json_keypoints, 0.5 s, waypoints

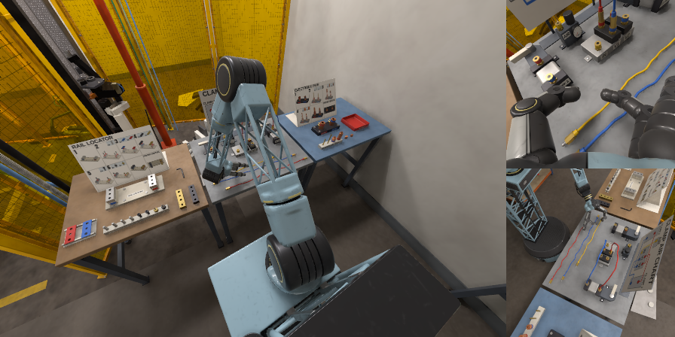R 734 -57 92, 64 -47 -61, -70 -68 -22, 32, tips 0 -29 158, 30 124 157, 0 27 160, -30 124 157. Camera 7 165 929, 56 -31 -77, -49 -87 0
{"arm": {"points": [656.6, -0.3, 164.7, 752.0, -38.9, 97.7, 715.2, -74.3, 86.2], "thumb": [0.0, -28.8, 158.0], "index": [30.3, 124.5, 157.2], "middle": [0.0, 26.8, 160.4], "ring": [-30.3, 124.4, 156.9]}}

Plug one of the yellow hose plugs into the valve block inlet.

{"arm": {"points": [697.0, 61.5, 185.9, 752.0, 32.8, 79.9, 703.5, 14.9, 72.4], "thumb": [0.0, -29.2, 158.3], "index": [30.3, 126.1, 156.2], "middle": [0.0, 26.2, 160.3], "ring": [-30.3, 123.9, 157.5]}}
